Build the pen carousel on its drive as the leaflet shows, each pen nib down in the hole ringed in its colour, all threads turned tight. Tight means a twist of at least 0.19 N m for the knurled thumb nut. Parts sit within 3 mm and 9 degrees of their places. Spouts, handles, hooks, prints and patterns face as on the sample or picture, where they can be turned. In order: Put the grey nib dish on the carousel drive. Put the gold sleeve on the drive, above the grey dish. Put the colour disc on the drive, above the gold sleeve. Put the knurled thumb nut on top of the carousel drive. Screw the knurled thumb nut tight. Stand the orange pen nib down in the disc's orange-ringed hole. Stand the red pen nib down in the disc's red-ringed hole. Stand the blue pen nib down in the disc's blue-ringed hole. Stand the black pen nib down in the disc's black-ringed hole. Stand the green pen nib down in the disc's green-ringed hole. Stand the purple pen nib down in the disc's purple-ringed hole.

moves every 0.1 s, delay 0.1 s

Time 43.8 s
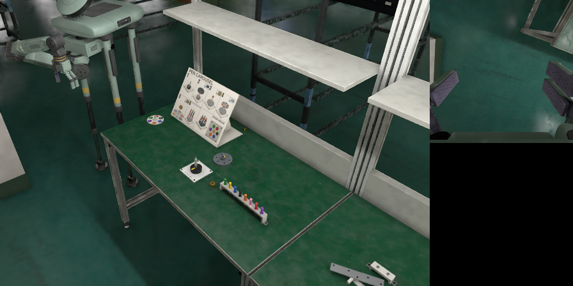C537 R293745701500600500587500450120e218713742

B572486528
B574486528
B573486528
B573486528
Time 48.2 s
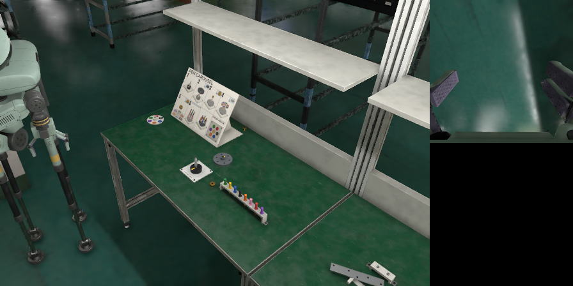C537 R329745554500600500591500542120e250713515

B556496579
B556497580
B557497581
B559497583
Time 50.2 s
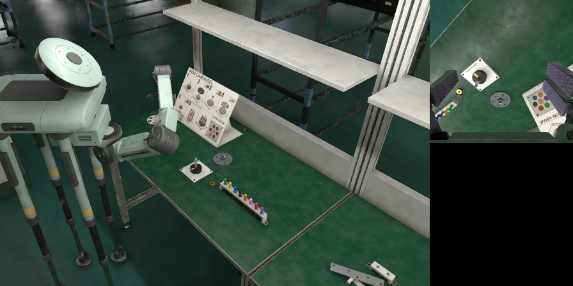C537 R444745618500600500497500600120e449713530

B533497548
B531497544
B527497538
B525497534
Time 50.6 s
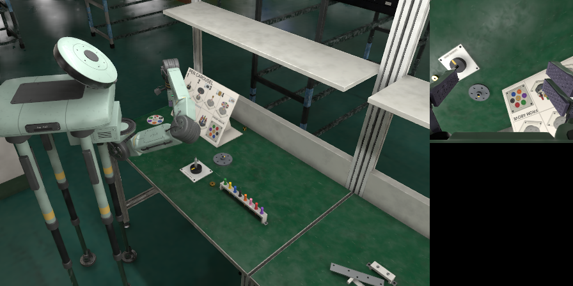C537 R450745633500600500483500599120e469713548

B521497529
B517498525
B513499519
B510499513
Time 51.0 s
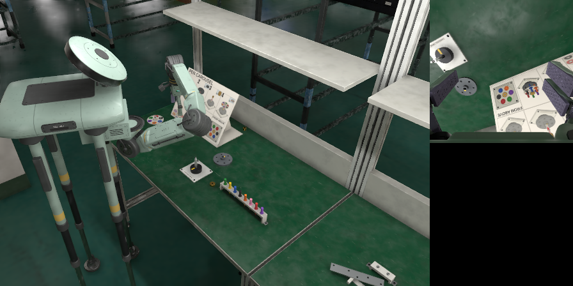C537 R453745643500600500475500597120e480713561

B506499509
hold
hold
hold
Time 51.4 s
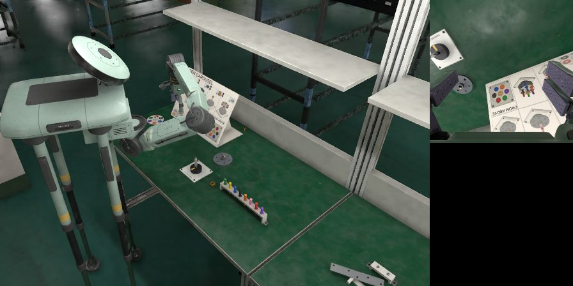C537 R454745645500600500472500596120e484713565

hold
hold
hold
R505508496500498500500
R513517491500496500460
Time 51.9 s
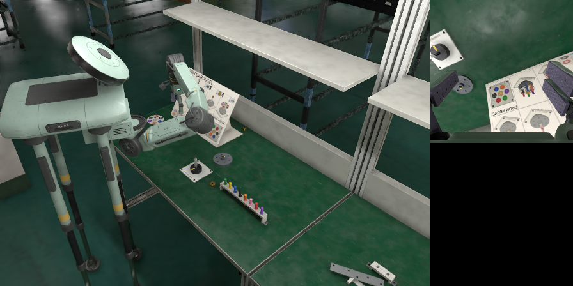C537 R454745645500600500472500596120e483713565

R522523484500495500460
R529526479500494500460e499523469
R534528475500493500460e491517461
R536529474500493500460e485511459
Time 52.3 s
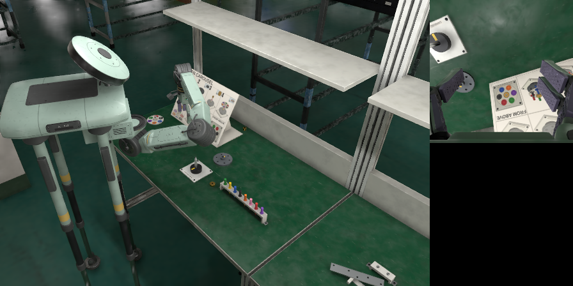C537 R465756638500600500464500593103e485722556

R535530474500493500460e486514464
R537532474500493499460e484512467
R538532476500493499460e486513472
R538531477500493499468e487512476
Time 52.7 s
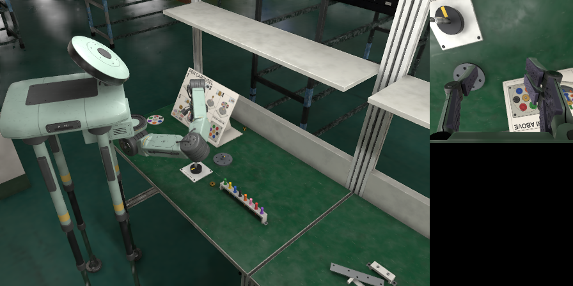C537 R481770626499600500454499589067e479728540

R540531479500493499500e489509482
R541530482500494499500e495513489
R541529486500494499500e501518495
R538527489500493499500
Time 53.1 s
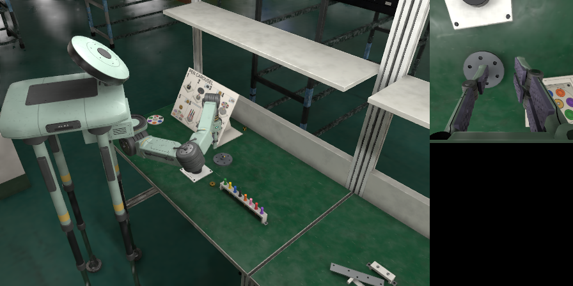C537 R500785617499600500445499583040e475736531

R529523493500494499500
R519518497500496499500
R510511500
R503503500500499499500
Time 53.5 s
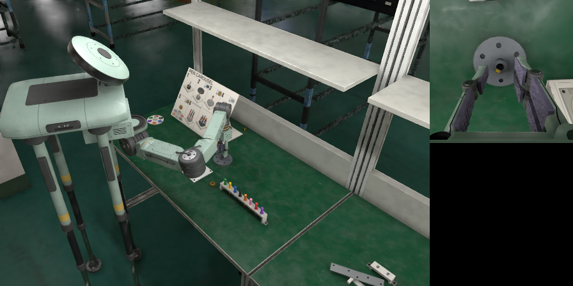C537 R509793615500600500439499579040e476741531

R500499500
hold
hold
hold
R500506500
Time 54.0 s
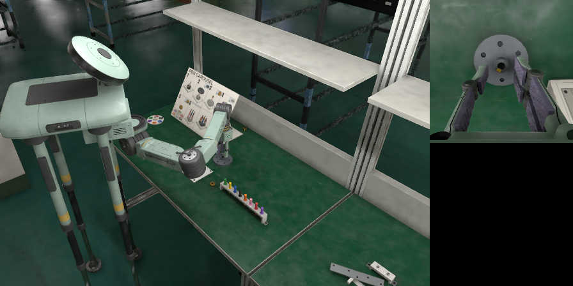C537 R509793615500600500439500579040e476742531

R501513500
R501515500
R500513500500500501475
R500508500
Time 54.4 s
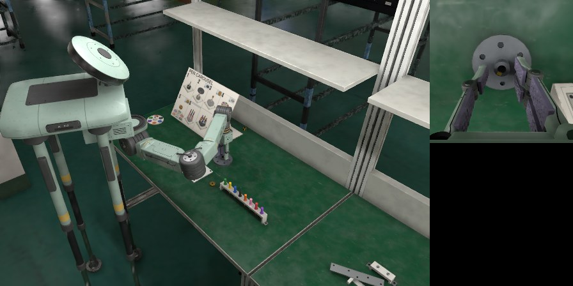C537 R510798615500600500439500579040e477745531

R500503500
hold
hold
hold
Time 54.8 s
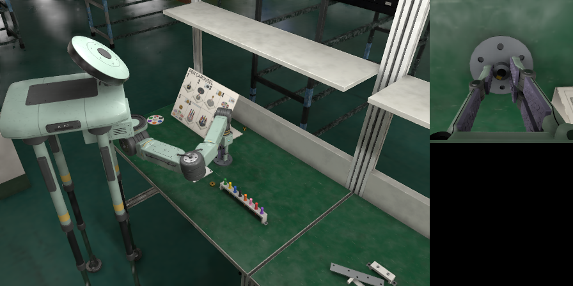C537 R510799615500600500439500579025e477745531

hold
hold
R500491500
R499481499500501500500
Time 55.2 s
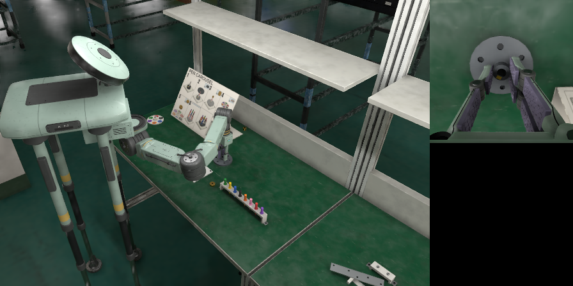C537 R510799615500600500439500579024e477745531

R495473497500505499500
R490470494500509500500
R484468489500513500500
R478468486500517500500
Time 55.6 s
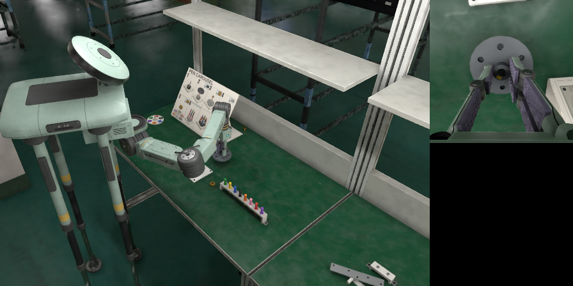C537 R507787613500600500447500585024e473737528

R474469483500518501500
R473471482500518501500
R473477482500518501500
R472481482499518501500
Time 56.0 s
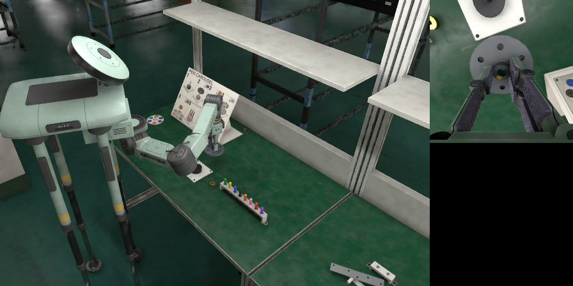C537 R497776607501600501468500595024e465731523

R472490482499518501500
R472497482500518501500
R473504483500518501500e470495483
R476508484500517501500e471496485
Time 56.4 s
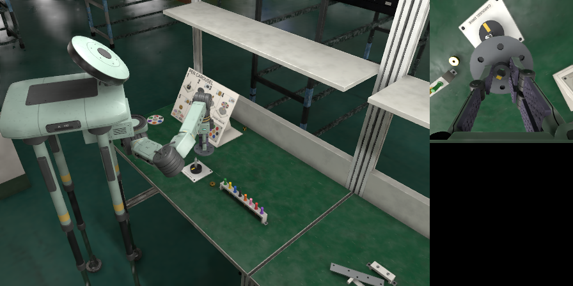C537 R485770599500600500495500600024e453727515

R482509488500515500500
R488509492500514500500
R494506497500521500500
R499502499500531501500
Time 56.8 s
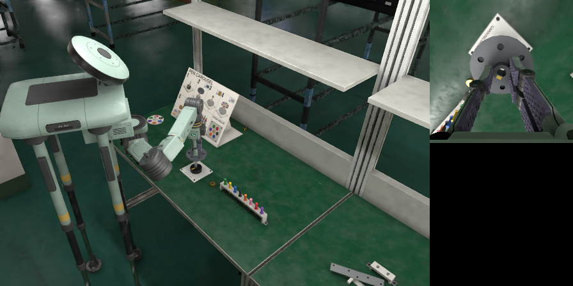C537 R476774593500600500519500598024e443726510

R500499500500543500500e492487502
R500499500500551500500e496496500
R500500500501553500500e498499500
R501500500500555500500e499499499
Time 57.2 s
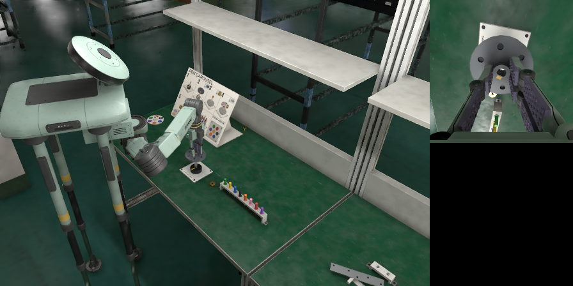C537 R476775593500600500572500570024e440721511

R500499500500555500500e501501500
R500499500500553500500e501502500
R500500500500547500500e499499500
R500500500500537500500e499499500
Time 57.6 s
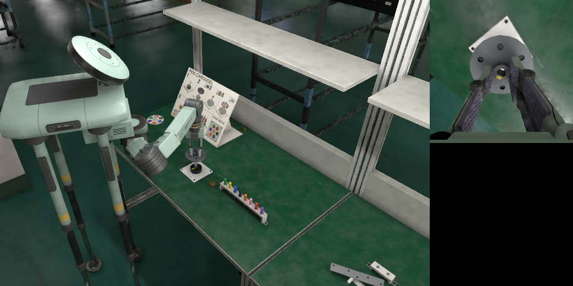C537 R476774593500600500600500496024e439721511

R500500500500521500500
R500500500500507500500
hold
hold
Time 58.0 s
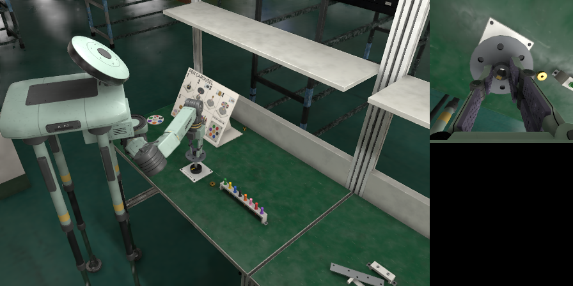C537 R476775593500600500592500461024e439721511

R500505500
R499511500
R499516500
R500517500
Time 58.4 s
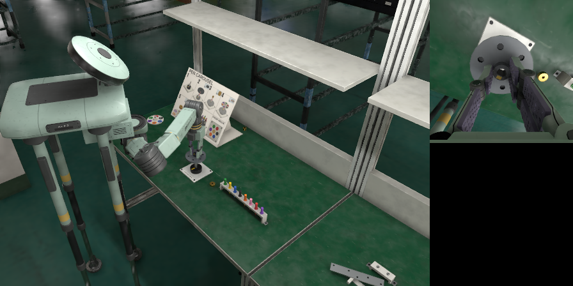C537 R476777593500600500592500461024e439721510

R500519500
R500519500
R500518500
R500517500
